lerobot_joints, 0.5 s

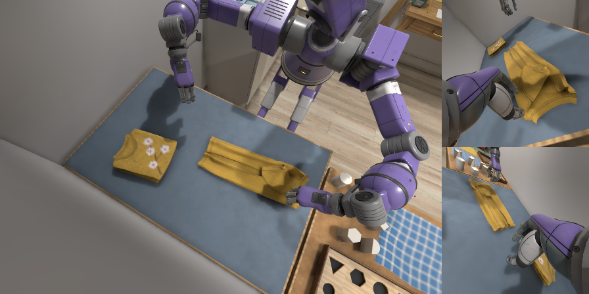R joints 14 88 37 111 109 -68 -23, 460 -346 159, 5 5 -100, 74 67 7, 35, tips 15 22 124, 21 72 125, 4 72 125, -12 72 122. L joints 109 44 -63 73 106 -81 -57, 595 192 72, 0 -1 -100, -14 99 -1, 36, tips 15 -21 125, 21 -72 126, 4 -72 125, -13 -73 121. Torso joints 284. Base. Camera 844 -18 785, -37 -17 -92, -49 87 3
{"right_j1.pos": 14.2, "right_j2.pos": 87.9, "right_j3.pos": 37.0, "right_j4.pos": 110.8, "right_j5.pos": 109.4, "right_j6.pos": -67.7, "right_j7.pos": -23.1, "right_grip.pos": 37, "right_thumb_x.pos": 15.2, "right_thumb_y.pos": 21.8, "right_thumb_z.pos": 123.8, "right_index_x.pos": 20.8, "right_index_y.pos": 71.9, "right_index_z.pos": 125.1, "right_middle_x.pos": 4.3, "right_middle_y.pos": 71.9, "right_middle_z.pos": 125.0, "right_ring_x.pos": -12.3, "right_ring_y.pos": 72.5, "right_ring_z.pos": 121.8, "left_j1.pos": 109.4, "left_j2.pos": 44.1, "left_j3.pos": -62.9, "left_j4.pos": 73.0, "left_j5.pos": 105.6, "left_j6.pos": -80.8, "left_j7.pos": -56.9, "left_grip.pos": 37, "left_thumb_x.pos": 14.9, "left_thumb_y.pos": -21.5, "left_thumb_z.pos": 124.6, "left_index_x.pos": 20.8, "left_index_y.pos": -72.1, "left_index_z.pos": 125.7, "left_middle_x.pos": 4.3, "left_middle_y.pos": -72.3, "left_middle_z.pos": 124.8, "left_ring_x.pos": -12.6, "left_ring_y.pos": -72.5, "left_ring_z.pos": 121.5, "t1.pos": 283.6, "forward.pos": 0.0, "left.pos": 0.0, "turn_left.pos": 0.0}

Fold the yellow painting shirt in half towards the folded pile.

{"right_j1.pos": 46.2, "right_j2.pos": 68.5, "right_j3.pos": 6.6, "right_j4.pos": 109.9, "right_j5.pos": 108.1, "right_j6.pos": -74.2, "right_j7.pos": -31.9, "right_grip.pos": 37, "right_thumb_x.pos": 15.3, "right_thumb_y.pos": 21.8, "right_thumb_z.pos": 123.7, "right_index_x.pos": 20.7, "right_index_y.pos": 72.1, "right_index_z.pos": 125.1, "right_middle_x.pos": 4.3, "right_middle_y.pos": 71.5, "right_middle_z.pos": 125.2, "right_ring_x.pos": -12.4, "right_ring_y.pos": 72.4, "right_ring_z.pos": 121.8, "left_j1.pos": 109.2, "left_j2.pos": 44.1, "left_j3.pos": -62.8, "left_j4.pos": 72.9, "left_j5.pos": 105.4, "left_j6.pos": -80.9, "left_j7.pos": -57.0, "left_grip.pos": 37, "left_thumb_x.pos": 15.2, "left_thumb_y.pos": -21.4, "left_thumb_z.pos": 124.5, "left_index_x.pos": 20.8, "left_index_y.pos": -72.1, "left_index_z.pos": 125.8, "left_middle_x.pos": 4.4, "left_middle_y.pos": -72.5, "left_middle_z.pos": 124.9, "left_ring_x.pos": -12.6, "left_ring_y.pos": -72.4, "left_ring_z.pos": 121.5, "t1.pos": 284.5, "forward.pos": 0.0, "left.pos": 0.0, "turn_left.pos": 0.0}
